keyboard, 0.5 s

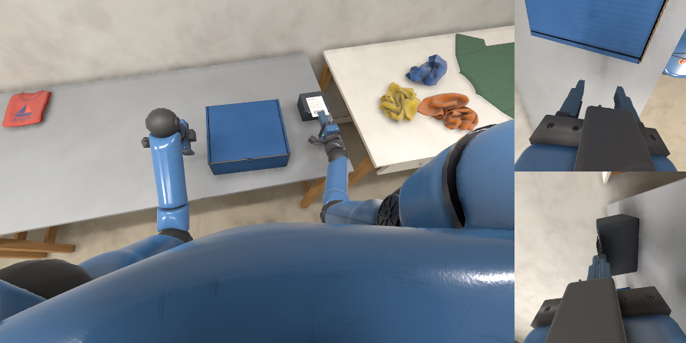R 286 750 604, -17 4 98, 0 100 -4, 0. L -244 641 387, -4 95 31, 13 31 -94, 57. Base. Camera 1629, 0 92 40, 100 0 0

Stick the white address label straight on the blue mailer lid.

R> d2 r7 s9 z4
